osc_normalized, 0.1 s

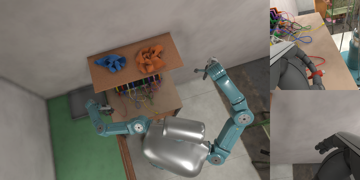R 473 -23 654, 0 0 -100, 100 0 0, 96, tips 15 -12 123, 21 106 124, 4 106 125. L 59 571 105, -38 -35 -86, -78 62 9, 1, tips 18 -35 106, 18 -58 108, 6 -45 63. Base. Camera -89 114 1653, 27 21 -94, 39 -92 -9

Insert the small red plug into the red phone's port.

[0.000, 0.000, 0.000, 0.000, 0.000, 0.000, -1.00, 0.000, 0.000, 0.000, 0.000, 0.000, 0.000, 0.000, 0.000, 0.000, 0.048, -0.014, 0.014, 0.012, 0.027, 0.197, 1.00, 0.000, 0.000, 0.000, 0.000, 0.000, 0.006, 0.000, 0.000, 0.000, 0.000, 0.000, 0.000]
